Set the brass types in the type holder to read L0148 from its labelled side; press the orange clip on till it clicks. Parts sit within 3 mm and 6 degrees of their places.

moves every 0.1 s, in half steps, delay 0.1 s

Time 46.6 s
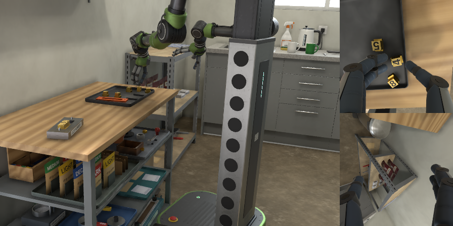C517 R524573758447564556418446483126t500425646i512574647m488574647e614519682 L461599727483599502549507587034t500526646i512475647m488476646e502526637

L500514498
L498528498
L500536496
L500532498
hold
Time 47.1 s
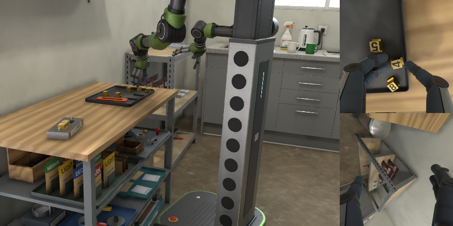C517 R524573758447564556418446483126t500425646i512574647m488574647e614519682 L460603727483599502549507587034t500526646i512475647m488476646e501525638

L500508498
hold
hold
Lm500504501
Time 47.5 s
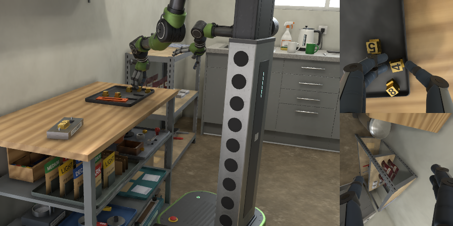C517 R524573758447564556418446483126t500425646i512574647m488574647e614519682 L460605727483599502549507587034t500526646i512475647m488476646e501525638

Lt500496499m500508498
Lt500493500m500509498
Lm500509497
Lm500507498
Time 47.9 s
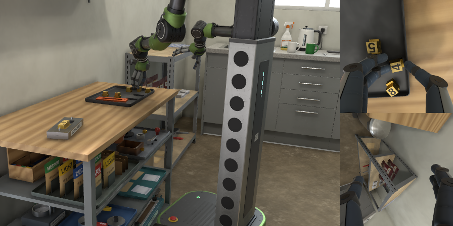C517 R524573758447564556418446483126t500425646i512574647m488574647e614519682 L460605727483599502549507587028t500524646i512475647m488483645e501525638

Lm500507498
Lt500497500m500507498
Lm500506498
Lm500506498
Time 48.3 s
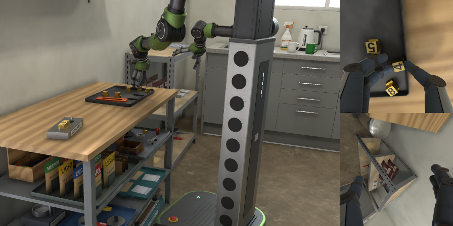C517 R524573758447564556418446483126t500425646i512574647m488574647e614519682 L461605728483599502549506587024t500523647i512475647m488489644e501525638

Lm500505499
Lt500496499
Lm500504499
hold
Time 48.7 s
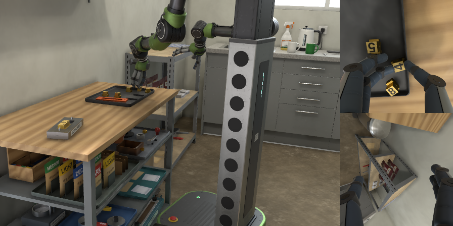C517 R524573758447564556418446483126t500425646i512574647m488574647e614519682 L460605727483599502549506587024t500523647i512475647m488490644e501525638

hold
L500490498
L500478496
L499460492500502502500
L497450486500504502500
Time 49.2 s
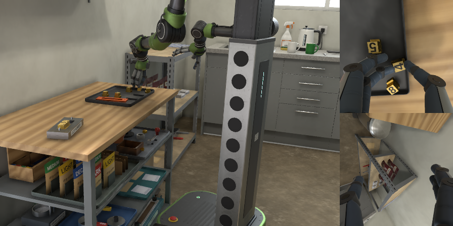C517 R524573758447564556418446483126t500425646i512574647m488574647e614520682 L460604727483599502549507587023t500523647i512475647m488490644e501525638

L492452466500510500500
L484462443498514500500
L476476411498522500500m501504498
L467488386498528500500m501504498
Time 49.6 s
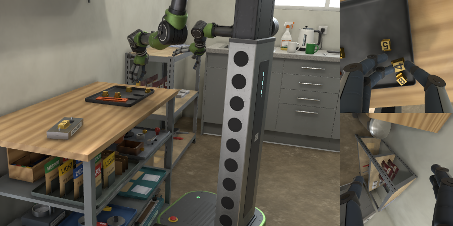C517 R524573758447564556418446483126t500425646i512574647m488574647e614519682 L458596721483598503554507584023t500523647i512475647m488490644e503527633

L462494368498534500500m501504498
L459496360498538500500
L459496356496538502500
L459498356496538502500
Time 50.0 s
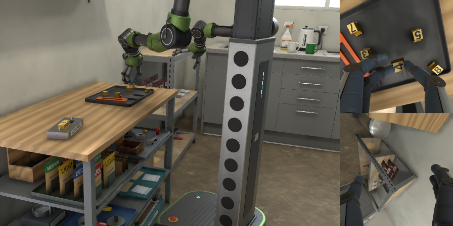C517 R524573758447564556418446483126t500425646i512574647m488574647e614519682 L452595699483598506570508571023t500523647i512475647m488490644e506529622

L459498356496538502500
L459498356496538502500
L459498354496538502500
L459498354496538506500
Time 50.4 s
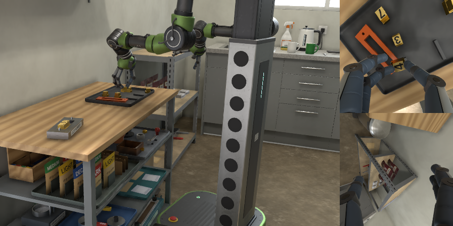C517 R524573758447564556418446483126t500425646i512574647m488574647e614519682 L444595675483598508584510554023t500523647i512475647m488490644e510530614

L459498354499538510500
L459498354499538516500
L461498352500536524500
L461498352498536528500
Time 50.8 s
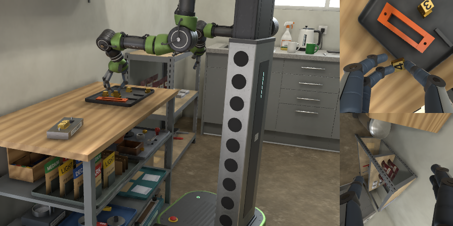C517 R524573758447564556418446483126t500425646i512574647m488574647e614519682 L437595651479597513593515534023t500523647i512475647m488490644e513531611

L461498354492536531500
L461498354488536529500
L459498356483536523500
L457498354479536517500
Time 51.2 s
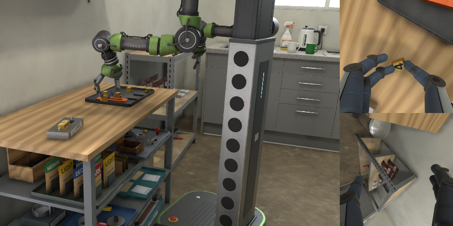C517 R524573758447564556418446483126t500425646i512574647m488574647e614519682 L430594626466593516594532513023t500523647i512475647m488490644e518531610

L455498355477536509500
L455498355476536505500
L455498355478536499500
L455496355482536493500
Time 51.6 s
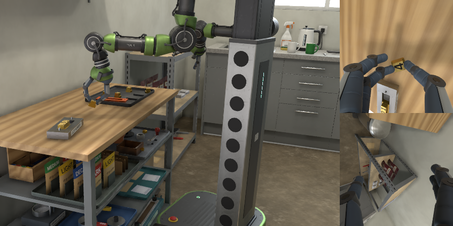C517 R524573758447564556418446483126t500425646i512574647m488574647e614519682 L423594602464592514592537489023t500523647i512475647m488490644e513531609

L453496355487536483500
L453496357492536474500
L458498368496534472500
L463498386500530474500
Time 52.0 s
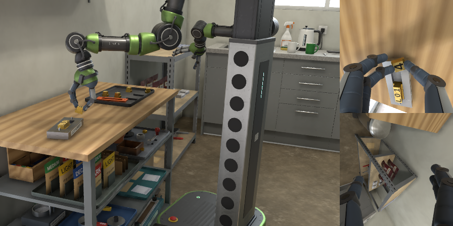C517 R524573758447564556418446483126t500425646i512574647m488574647e614519682 L415594578477596515591527468023t500523647i512475647m488490644e496528604

L473500416501522482500
L482500443501514488500
L492500470
hold
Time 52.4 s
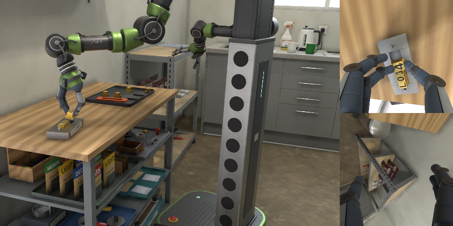C517 R523572757447564556417446483126t500425646i512574647m488574647e614519682 L411595564489598519589518457023t500523647i512475647m488490644e480522595

hold
hold
hold
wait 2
L504496502
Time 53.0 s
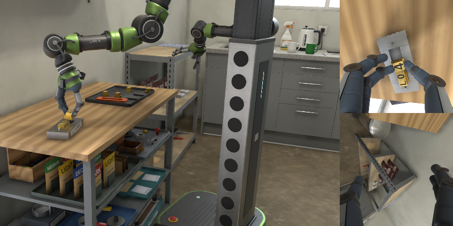C517 R524573758447564556417446483126t500425646i512574647m488574647e614519682 L410595563490598518588517457023t500523647i512475647m488490644e479521594

L504496504
L504496504
hold
hold
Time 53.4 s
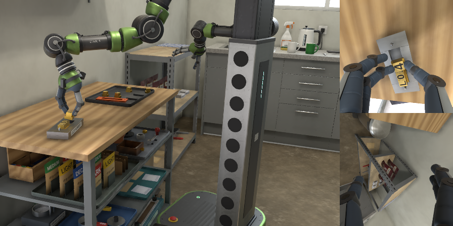C517 R524573758447564556417446483126t500425646i512574647m488574647e614519682 L411595563490598518588517457023t500523647i512475647m488490644e479521594

hold
L494498504499504492500
L486498507499506484500
L484502505499506486500
L490510503
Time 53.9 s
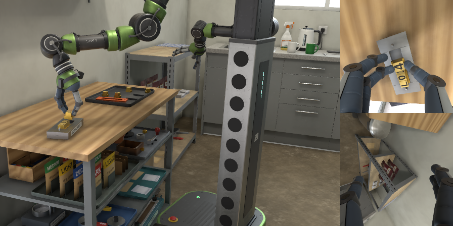C517 R524572758447563556418446483126t500425646i512574647m488574647e614519682 L409595564495598518588512455023t500523647i512475647m488490644e476520594

L498516500
L502516500
L504512500500500500500
L504508500
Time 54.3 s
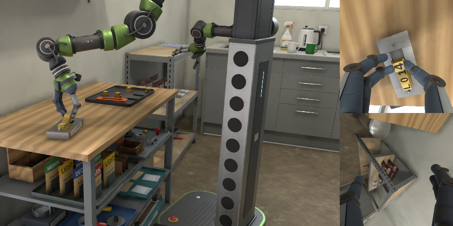C517 R524573758447564556417446483126t500425646i512574647m488574647e614519682 L408598564498598518588510454023t500523647i512475647m488490644e472518593

L504506500
hold
L504500500
L506500500
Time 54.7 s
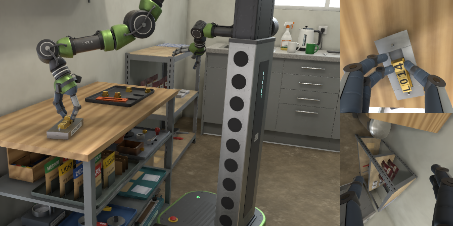C517 R524573758447564556417446483126t500425646i512574647m488574647e614519682 L409599564498598518588510454023t500523647i512475647m488490644e471517592

L504502502500500494500
L500504502499500488500
L494508500499500484500
L494510498499500484500
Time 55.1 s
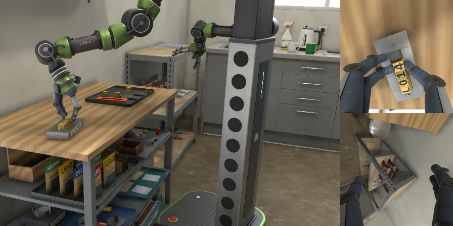C517 R524573758447564556418446483126t500425646i512574647m488574647e614519682 L409600564502598518588507454023t500523647i512475647m488490644e469516592

L496508496497500488500
L500504496
hold
hold
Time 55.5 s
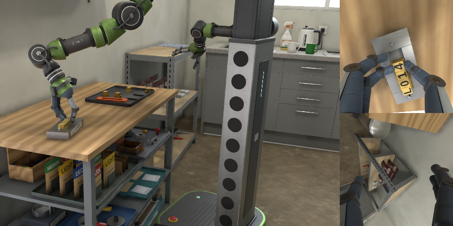C517 R523573758447564556417446483126t500425646i512574647m488574647e614519682 L408602563509598517589500454023t500523647i512475647m488490644e461510589

L502498500
hold
hold
hold
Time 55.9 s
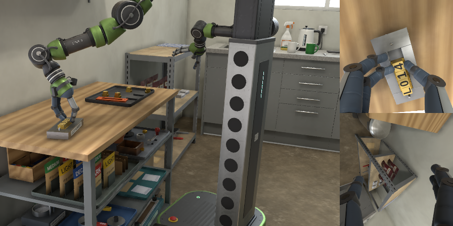C517 R524573758447564556417446483126t500425646i512574647m488574647e614519682 L408602563509598517589500454023t500523647i512475647m488490644e460509589

Lt500498500m500502499
Lt500501500m500501500
L502488500500500502500t500502500i500498500m500498500
L504478502498500506500t500503500i500497500m500497500
L509466513497500512500t500504500i500495500m500496500
L518462529493498516500t500504499i500497500m500495500
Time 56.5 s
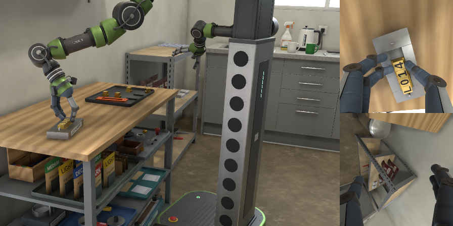C517 R524573758447564556417446483126t500425646i512574647m488574647e614519682 L407601563507598517589501454027t500525647i512474647m488489644e462511590

L532468558492496525500t500502499i500501500m500491502
L543478583490494531500t500499499i500504500m500491502
L555490611492494537500t500498499m500493502
L562496630494492536500m500496501
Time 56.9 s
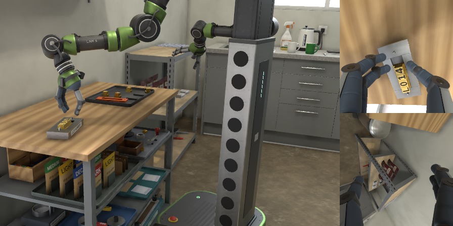C517 R524573758447564556417446483126t500425646i512574647m488574647e614519682 L411596571494599512589510455034t500528646i512473647m488480645e479522598

L567500642500492532500
L567500644506490526500t500499500
L565500644511492519500m500499500
L565502644515492513500
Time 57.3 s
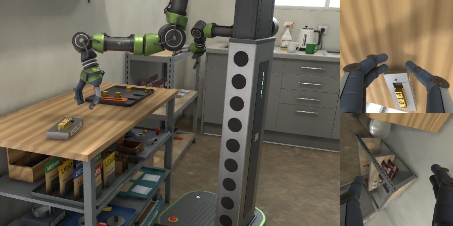C517 R524573758447564556417446483126t500425646i512574647m488574647e614519682 L421595594475596509587526459033t500526646i512475647m488477646e504530608

L565502644516492507500
L565504644518492503500
L563502644518492499500
L563504644518494497500
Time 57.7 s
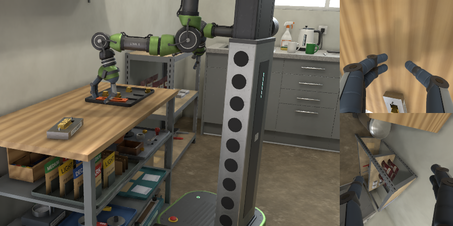C517 R524573758447564556418446483126t500425646i512574647m488574647e614519682 L431595618468594515587535466033t500526646i512475647m488476646e519531610

L563502644518494493500
L561502644517494489500
L561502644513492483500
L561504646511492479500
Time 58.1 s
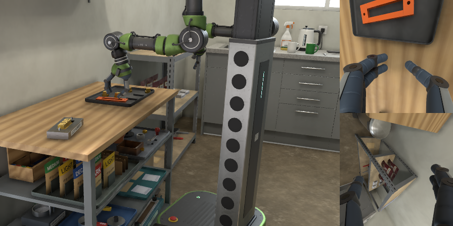C517 R524573758447564556418446483126t500425646i512574647m488574647e614519682 L442596643470593522589535473033t500526646i512475647m488476646e524530607

L561504648507492478500
L561502648503492478500
L561502648495492476500
L561502648488492475500
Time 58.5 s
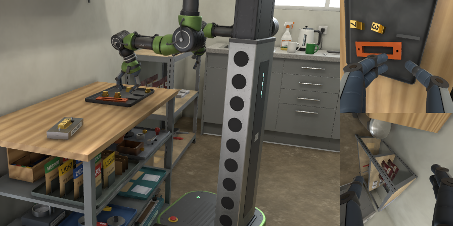C517 R524573758447564556418446483126t500425646i512574647m488574647e614519682 L452596668479595524594526479033t500526646i512475647m488476646e518531609

L560500651482490475500
L560500651479490477500
L559500649477490479500
L559502643477492483500
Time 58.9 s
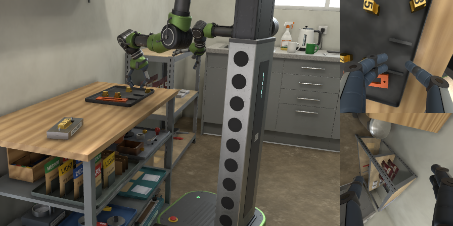C517 R524573758447564556417446483126t500425646i512574647m488574647e614519682 L463597693491599514598511482033t500526646i512475647m488476646e506529623

L554504627481492489500
L545508605488494493500
L533510572494494496500
L521510543
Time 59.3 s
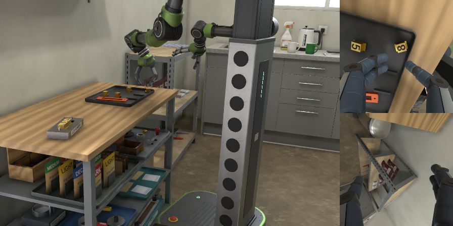C517 R524573758447564556417446483126t500425646i512574647m488574647e614519682 L472598715498600501599502486033t500526646i512475647m488476646e497523643

L511506519
hold
L502500500500500500500
L500500498
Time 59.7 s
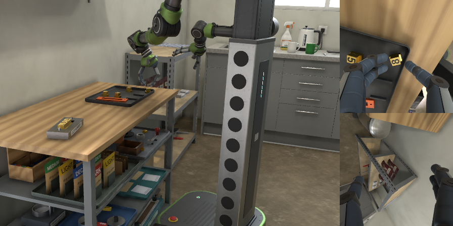C517 R524573758447564556418446483126t500425646i512574647m488574647e614519682 L474599720499600500599501488033t500526646i512475647m488476646e496520649

hold
hold
L498514498
L498530496
L498536496
